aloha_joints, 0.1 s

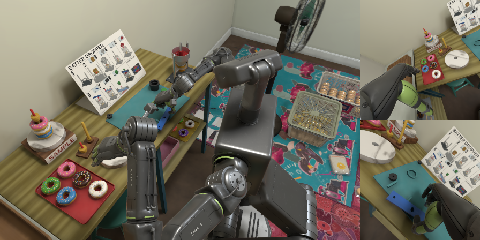R joints 69 63 -72 137 48 -85 73, 415 -206 858, 0 0 -100, 100 -1 0, 32, tips 16 14 109, 15 80 110, 6 43 74, -10 40 66, -22 39 59. L joints 125 66 -75 123 96 -101 58, 374 255 1115, 0 0 -100, -100 0 0, 96, tips 15 12 123, 21 -106 124, 4 -106 125, -13 -107 122, -28 -104 102. Torso joints 318. Base. Camera 52 626 1791, 22 -64 -74, -95 -30 -1
[2.178, 1.155, -1.316, 2.153, 1.674, -1.761, 1.007, 1.00, 0.015, 0.012, 0.123, 0.021, -0.106, 0.124, 0.004, -0.106, 0.125, -0.013, -0.107, 0.122, -0.028, -0.104, 0.102, 1.213, 1.095, -1.259, 2.389, 0.831, -1.477, 1.268, 0.34, 0.016, 0.014, 0.109, 0.015, 0.080, 0.110, 0.006, 0.043, 0.074, -0.010, 0.040, 0.066, -0.022, 0.039, 0.059, 0.318, 0.000, 0.000, 0.000]

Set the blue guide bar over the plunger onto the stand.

[2.179, 1.154, -1.315, 2.152, 1.675, -1.762, 1.007, 1.00, 0.015, 0.012, 0.123, 0.021, -0.106, 0.124, 0.004, -0.106, 0.125, -0.013, -0.107, 0.122, -0.028, -0.104, 0.102, 1.159, 1.147, -1.312, 2.392, 0.746, -1.345, 1.311, 0.27, 0.016, 0.019, 0.106, 0.016, 0.075, 0.107, 0.006, 0.043, 0.075, -0.010, 0.040, 0.066, -0.021, 0.039, 0.059, 0.317, 0.000, 0.000, 0.000]
